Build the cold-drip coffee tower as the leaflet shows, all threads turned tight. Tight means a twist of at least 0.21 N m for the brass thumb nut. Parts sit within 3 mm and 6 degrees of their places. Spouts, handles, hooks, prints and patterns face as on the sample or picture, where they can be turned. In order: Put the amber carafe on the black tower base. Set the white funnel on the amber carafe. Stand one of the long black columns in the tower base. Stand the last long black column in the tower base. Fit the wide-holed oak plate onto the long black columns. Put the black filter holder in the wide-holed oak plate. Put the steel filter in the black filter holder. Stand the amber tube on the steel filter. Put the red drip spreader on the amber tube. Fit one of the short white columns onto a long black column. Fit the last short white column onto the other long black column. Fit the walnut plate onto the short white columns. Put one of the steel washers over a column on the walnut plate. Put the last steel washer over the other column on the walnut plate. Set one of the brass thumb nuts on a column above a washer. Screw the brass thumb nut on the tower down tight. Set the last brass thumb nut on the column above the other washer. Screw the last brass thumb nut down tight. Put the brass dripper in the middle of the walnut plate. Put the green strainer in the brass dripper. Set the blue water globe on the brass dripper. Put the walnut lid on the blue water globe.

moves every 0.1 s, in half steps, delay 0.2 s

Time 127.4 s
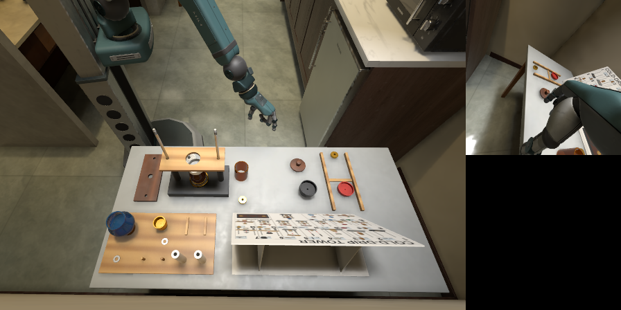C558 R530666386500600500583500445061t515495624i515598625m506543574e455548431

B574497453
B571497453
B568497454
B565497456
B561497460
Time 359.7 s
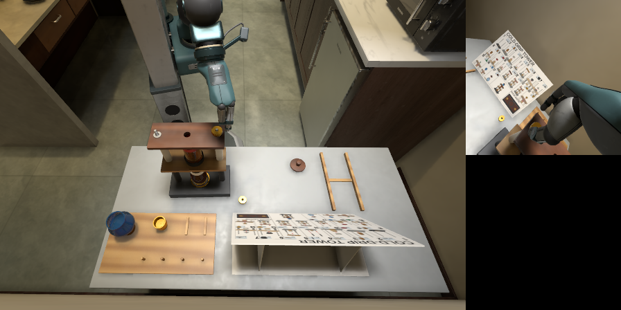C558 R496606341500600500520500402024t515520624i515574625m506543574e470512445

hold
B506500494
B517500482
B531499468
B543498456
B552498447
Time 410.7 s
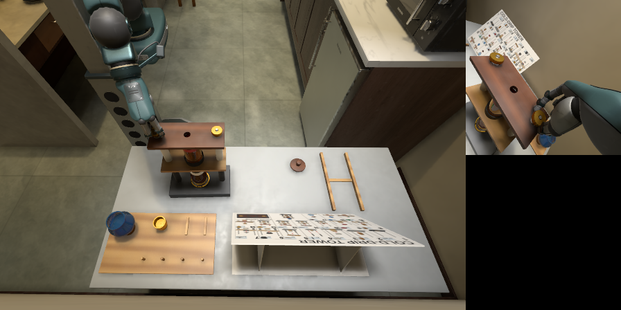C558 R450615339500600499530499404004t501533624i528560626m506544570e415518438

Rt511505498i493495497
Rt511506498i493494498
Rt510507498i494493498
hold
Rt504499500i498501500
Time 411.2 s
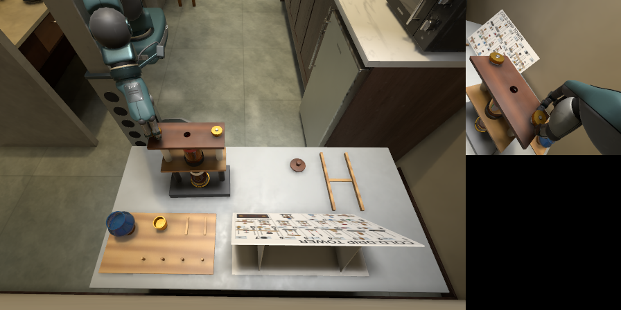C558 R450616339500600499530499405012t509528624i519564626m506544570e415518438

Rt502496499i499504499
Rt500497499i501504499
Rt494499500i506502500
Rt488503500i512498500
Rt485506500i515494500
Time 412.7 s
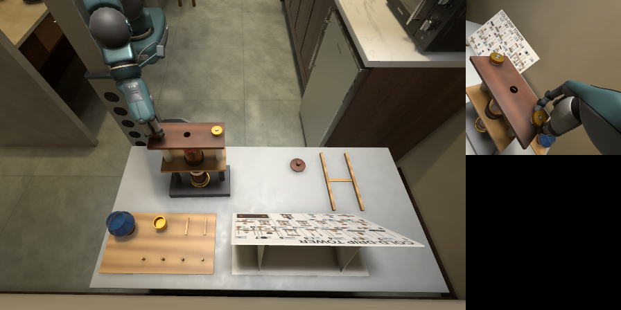C558 R450615339500600499530499404005t501532624i527560626m506544570e415518438

Rt511506498i493494497
Rt511507498i494493498
Ri496492498
Rt505500500i497500500
Rt503497499i499503499
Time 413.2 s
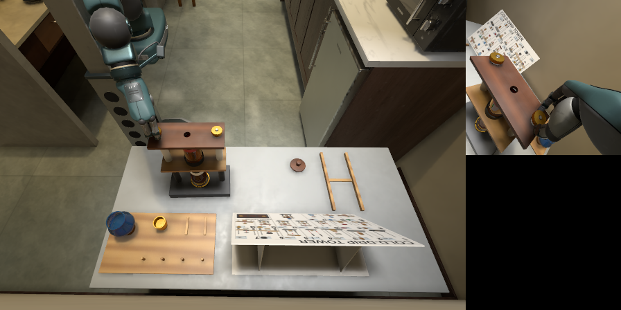C558 R450616339500600499530499405013t510527624i518565626m506544570e415518438

Rt502497499i500504499
Rt497498500i504503500
Rt490501500i510500500
Rt485505500i514495500
Rt485508500i513492500
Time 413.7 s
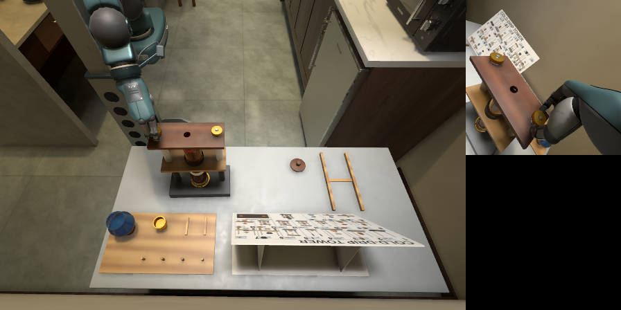C558 R450615339500600499530499404018t514524624i516569625m506544570e415518438

Rt493508500i507492500
Rt501509500i500491499
Rt507510499i495491498
Rt508507500i495493498
Rt507505500i495494499
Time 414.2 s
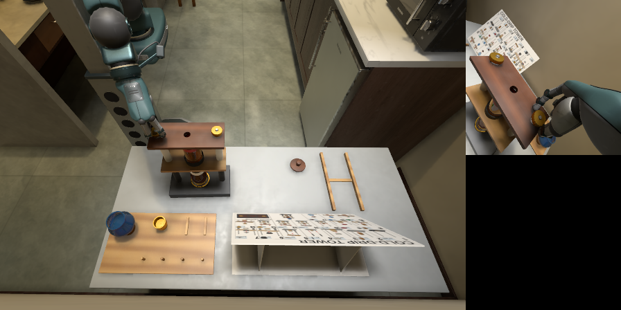C558 R450615339500600499530499404005t499532624i531560625m506544570e415518438

Rt507504499i495495498
Rt508504499i494495498
Rt510504499i494495498
Rt511505499i493495498
Rt512505498i493495497
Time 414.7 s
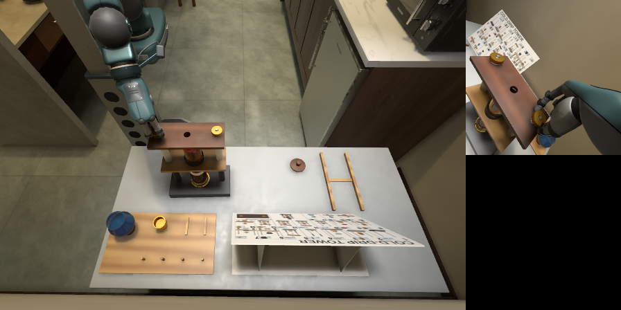C558 R450615339500600499530499404006t502532624i527561626m506544570e415518438

Rt511507498i493494497
Rt510508498i495493498
Rt506501500i496500500
Rt504499500i498502500
Rt502496499i499504499
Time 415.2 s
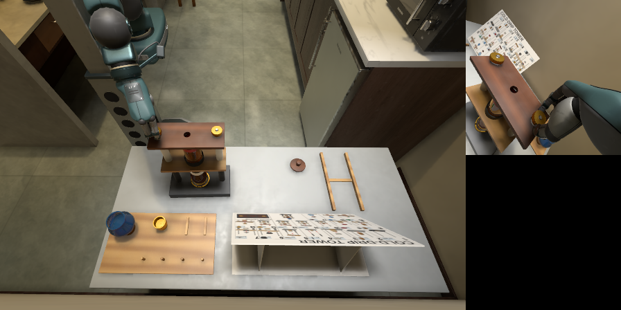C558 R450616339500600499530499405013t511527624i517565625m506544570e415518438

Rt499497499i502503499
Rt493499500i508501500
R500502500t487504500i513497500
Rt485507500i514493500
Rt489509500i509492500
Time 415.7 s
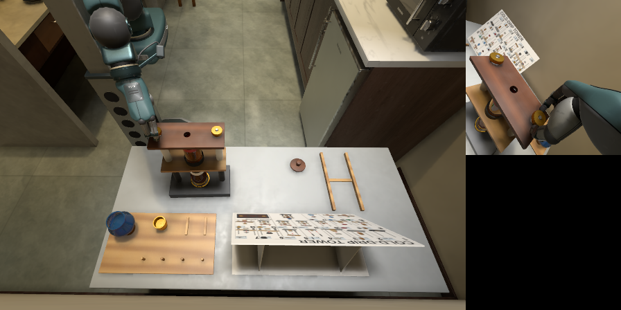C558 R450615339500600499530499404018t513523624i518569625m506544570e415518438

Rt497509500i502492500
Rt504509500i496491499
Rt507509499i494491498
Rt508505500i496493498
Ri496494498
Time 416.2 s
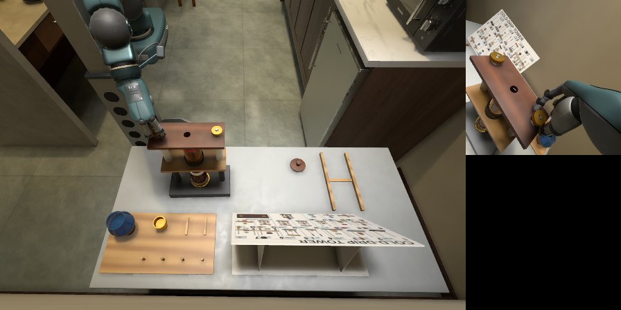C558 R450616339500600499530499404004t499533624i530560625m506544570e415518438

Rt508504499i495495498
Rt510504499i494495498
Rt511504499i493496498
Rt512505499i493495498
Rt512506498i493494497
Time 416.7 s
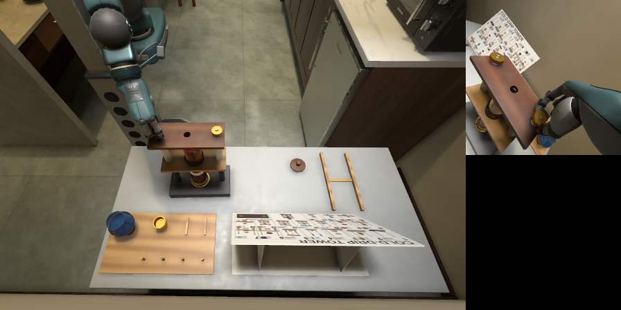C558 R450616339500600499530499405007t503531624i525562626m506544570e415518438

Rt511507498i494493498
Rt509509498
Rt505500500i498501500
Rt502497499i499504499
Ri500504499
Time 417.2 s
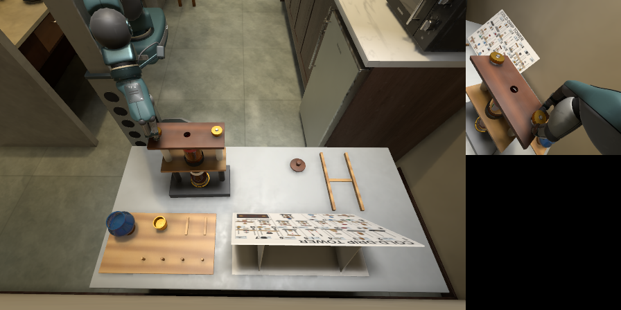C558 R450616339500600499530499405013t513526625i515565626m506544570e415518438

Rt496498499i505502499
Rt489502500i511498500
Rt485506500i515494500
Rt486508500i512493500
Rt494508500i505492500
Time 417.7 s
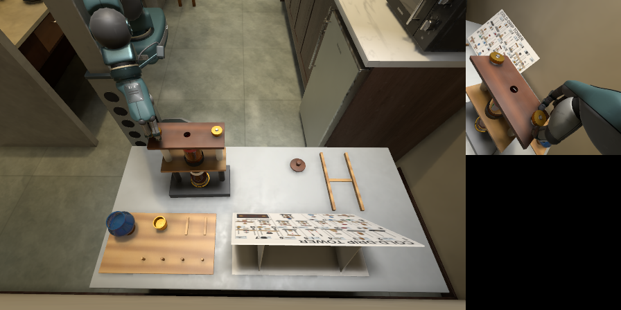C558 R450616339500600499530499404017t508524624i523568625m506544570e415518438

Rt502509500i498492499
Rt507509500i495491499
Rt508506500
Ri496494499
Rt508504500i495495498
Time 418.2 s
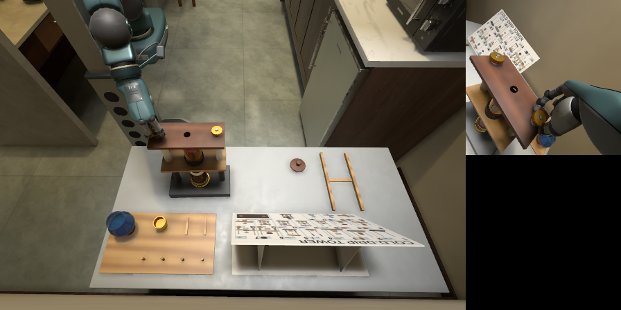C558 R450616339500600499530499404004t500533624i529559626m506544570e415518438

Rt509504499i494495497
Rt510504499i493496497
Rt511505498i493495497
Rt512506498i493494498
Rt512507498i494493498
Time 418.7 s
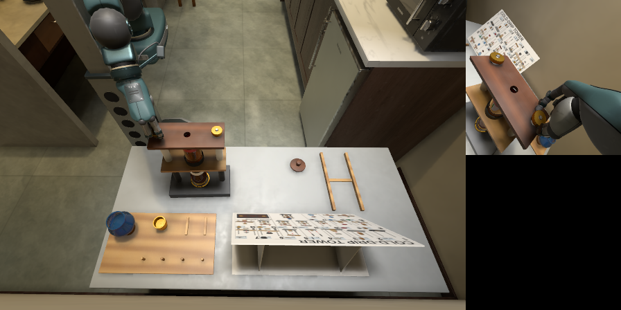C558 R450616339500600499530499405009t504530624i524563625m506544570e415518438

Ri495493498
Rt506501500i496500500
Rt504498500i498502500
Rt503497500i500504500
Rt499498499i503503499
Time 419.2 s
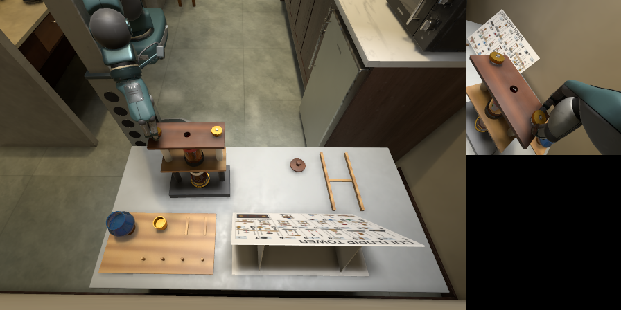C558 R450616339500600499530499404015t513526625i515566626m506544570e415518438

Rt491500499i509500499
Rt486504500i514496500
Rt485508500i514493500
Rt491509500i508492500
Rt499509500i501492499
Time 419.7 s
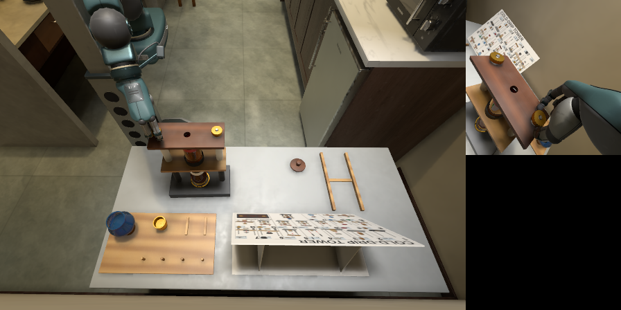C558 R450616339500600499530499404016t504525624i526567625m506544570e415518438

Rt505509499i495491498
Rt507509499i494491498
Rt507506500i495493499
Rt508505500i496494499
Rt509504500i495495498
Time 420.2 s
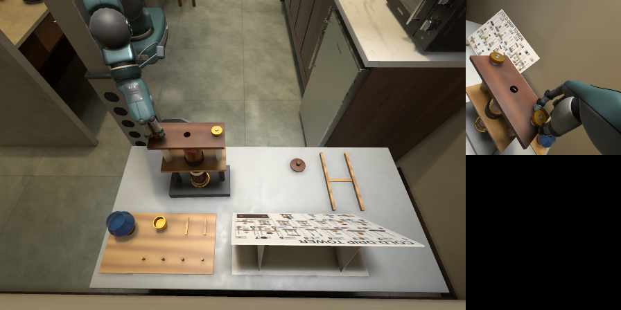C558 R450616339500600499530499404004t500533624i529560626m506544570e415518438

Rt510504499i494495497
Rt511504498i493495497
Rt512505498i493495497
Rt512507498i493494498
Rt510508498i494493498
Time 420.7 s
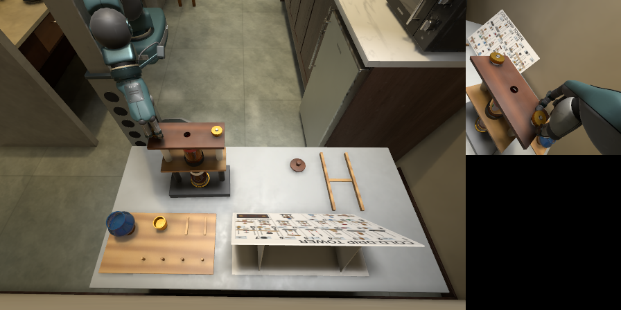C558 R450616339500600499530499405010t505529624i523563626m506544570e415518438

Rt508509498
Rt504499500i498501500
Rt502497500i499504500
Rt500497500i501504500
Rt494499500i506502500
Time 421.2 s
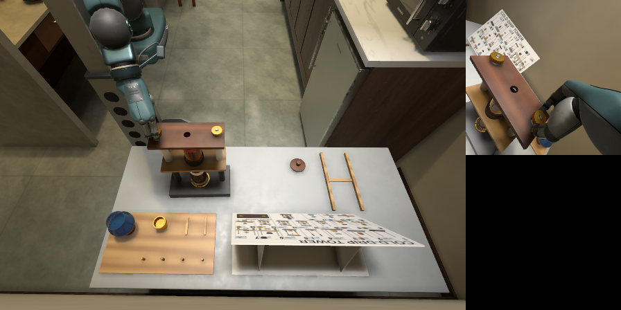C558 R450616339500600499530499405015t514526624i515566626m506544570e415518438

Rt488502500i512497500
Rt485506500i515493500
Rt489508499i511492499
Rt496509499i504492499
Rt503509499i497492498
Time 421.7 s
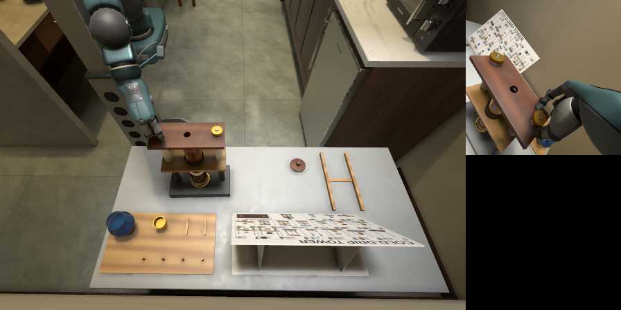C558 R450616339500600499530499404013t501527625i529565626m506544570e415518438

Rt506509499i494491498
Rt507506500i495493499
Rt507505500i495494499
Rt508504500i495495498
Rt509504499i494495497
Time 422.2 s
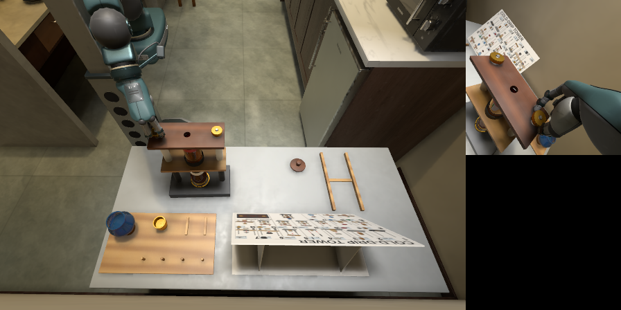C558 R450616339500600499530499404004t501533624i529560626m506544570e415518438

Rt511504499i494495498
Rt511505499i493495498
Rt512506499i493494498
Rt511507498i494493497
Rt510509498i496492498
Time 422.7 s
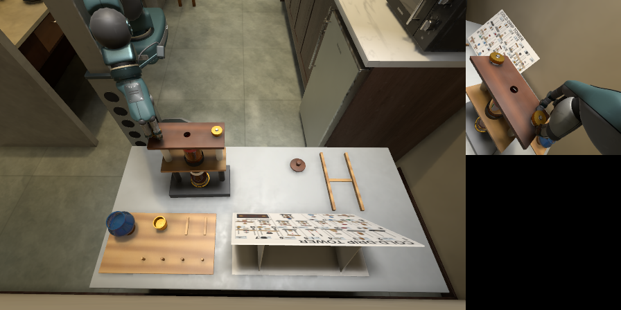C558 R450616339500600499530499405011t506528624i522564626m506544570e415518438

Rt505501499i497500499
Rt504498499i499503499
Rt502497499i500504499
R500500500t498498500i504502500
Rt490501500i510499500
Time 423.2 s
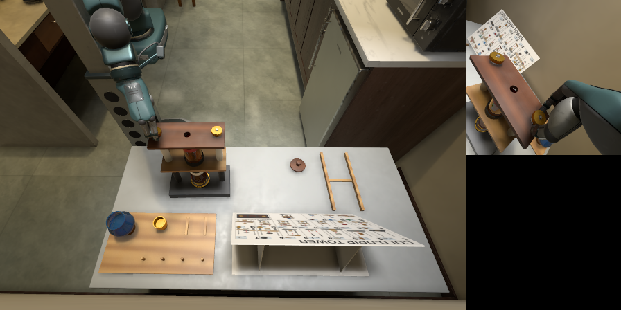C558 R450616339500600499530499404016t514525624i515567625m506544570e415518438

Rt485505500i514495500
Rt485508500i513492500
Rt493509500i507492500
Rt501509500i500492499
Rt506510499i495491498
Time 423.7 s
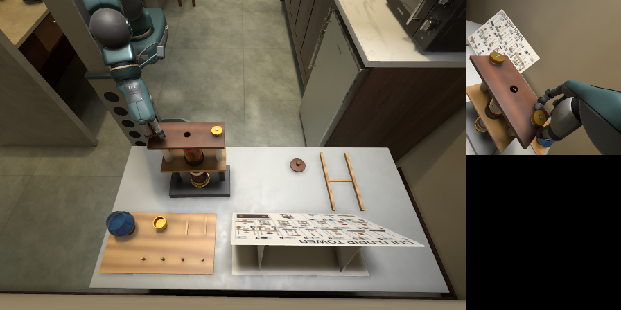C558 R450616339500600499530499404011t499528624i531563625m506544570e415518438

Rt508506500
Ri495493499
Rt508505499i495494498
Rt509504499i494495498
Rt510504499i493495498
Rt511505499i493495498
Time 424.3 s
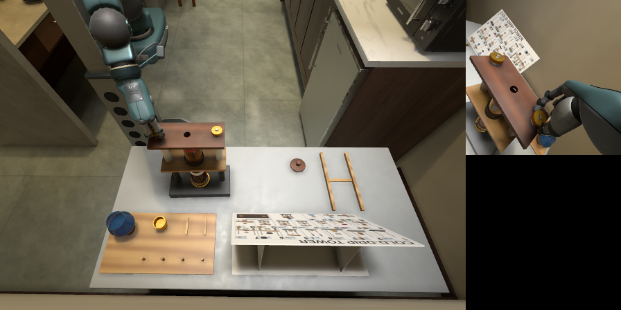C558 R450616339500600499530499404005t501532624i528560626m506544570e415518438

Rt512506498i493494497
Rt511507498i493493497
Rt510508498
Rt506501500i496499500
Rt504499500i498502500
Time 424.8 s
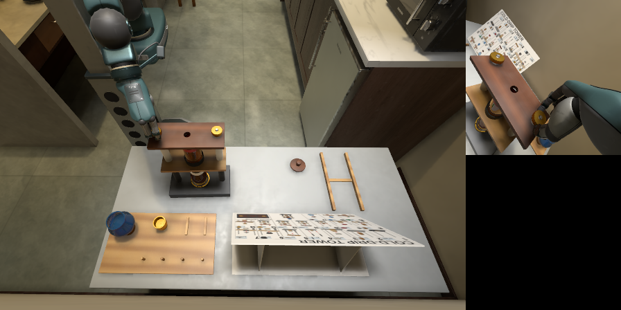C558 R450616339500600499530499405013t510526624i518565626m506544570e415518438

Rt503497500i499504500
Rt500498499i502503499
Rt493500499i507500499
Rt487504500i513496500
Rt485507500i515493500
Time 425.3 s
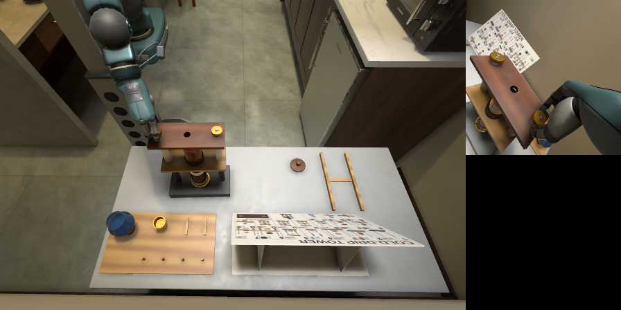C558 R450616339500600499530499404018t514524624i516569625m506544570e415518438

Rt490508500i510492500
Rt497509499i502492499
Rt504509500i496491499
Rt507509499i494491498
Rt507506500i495493498
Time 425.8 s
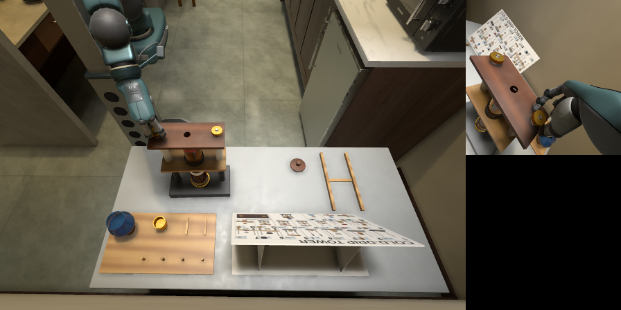C558 R450616339500600499530499404005t499532624i531560625m506544570e415518438

Rt507505500
Rt507505500i496494498
Rt508505499i496494498
Rt508505499i495494498
Rt509505499i495494498
hold
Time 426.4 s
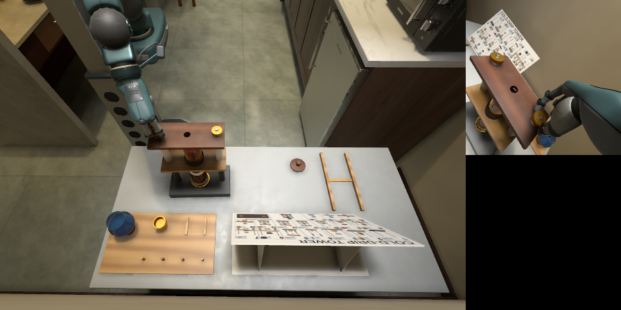C558 R450616339500600499530499404006t501532624i528561626m506544570e415518438

Rt508506499i496494497
hold
Rt502499500i499501499
Rt499497500i501503500
Ri502503500
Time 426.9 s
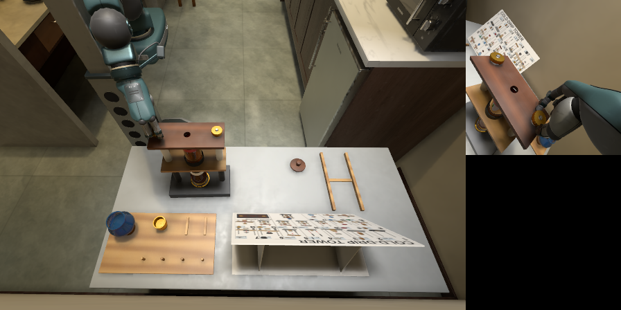C558 R450616339500600499530499405010t505529624i524563626m506544570e415518438

Rt497499500i503501500
Rt495502500i505498500
Rt494504500i506496500
Rt495505500i505496500
Rt499506500i501495500
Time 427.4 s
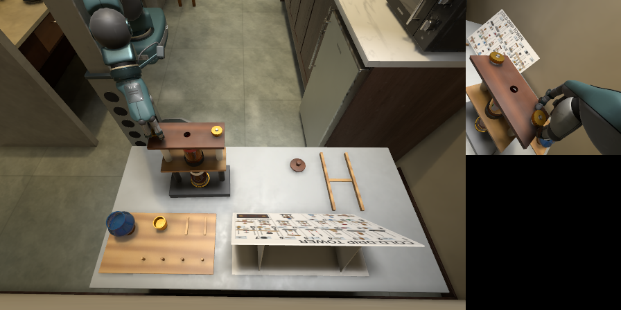C558 R450616339500600499530499404012t501527624i528565625m506544570e415518438

Rt504507500i497493499
Rt507509499i494491498
Rt508506500
hold
Rt507504500
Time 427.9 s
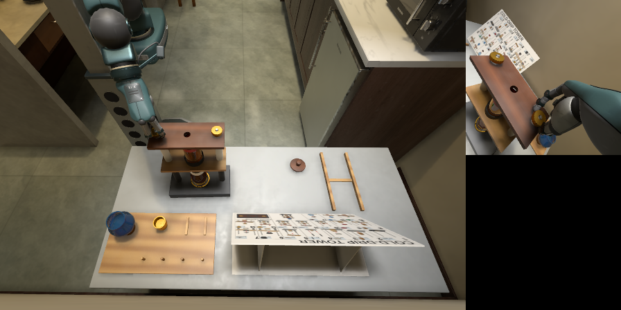C558 R450616339500600499530499404003t500534624i530559625m506544570e415518438

Ri497494498
hold
Ri496494498
Rt506505500
Rt507505499
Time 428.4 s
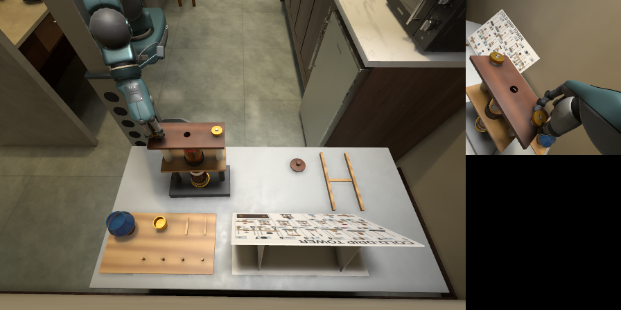C558 R450616339500600499530499404004t501533624i529560626m506544570e415518438

hold
Rt505507499
Rt502504500i500496499
Rt498499500i502501499
Rt497497500i503503500
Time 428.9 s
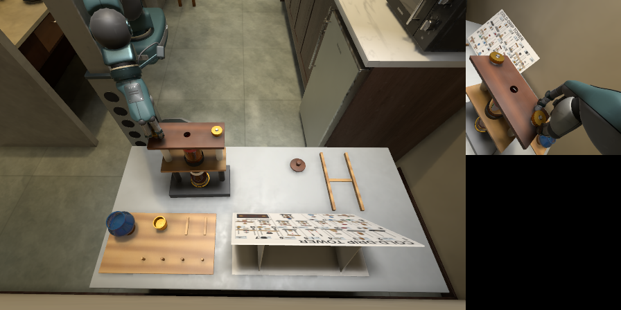C558 R450616339500600499530499404006t502532624i527561626m506544570e415518438

Rt500495500i499504500
Rt506494500i494506500
Rt512494500i488506500
Rt514495500i488505500
Rt499501500i501500500
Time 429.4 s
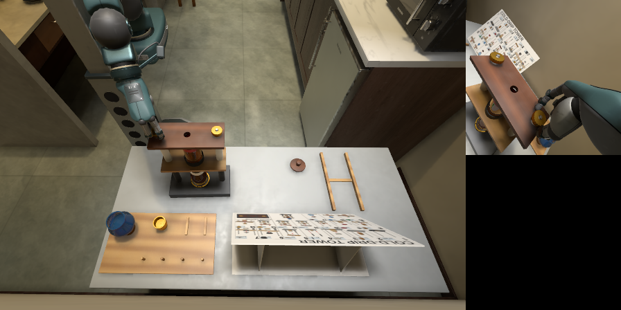C558 R450616339500600499530499404013t503527624i526566626m506544570e415518438

Rt503499500i497501500m500499504
Rt503500500i497501500
Rt506507500i494499500
Rt503506500i497496500m500500502
Ri499494500
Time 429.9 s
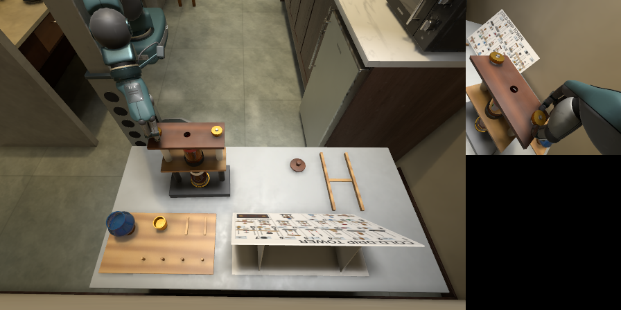C558 R450616339500600499530499404017t513524624i517570626m506543573e415518438

Rt501499500i500493500
Rt501504499i500496499
R500502500t502511497i502491497m500500498
Rt502518495i502487495m500500497
Rt502519495i503484495
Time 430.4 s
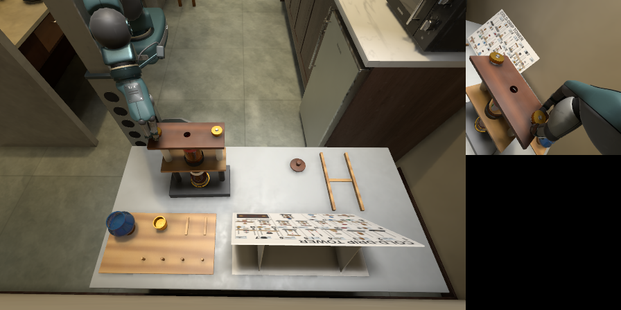C558 R450616339500600499530499404013t514526625i515566626m506543574e415518438

Rm500500497
Rm500500497
Rt502517495m500500497
Rm500500497
hold
Rm500500497
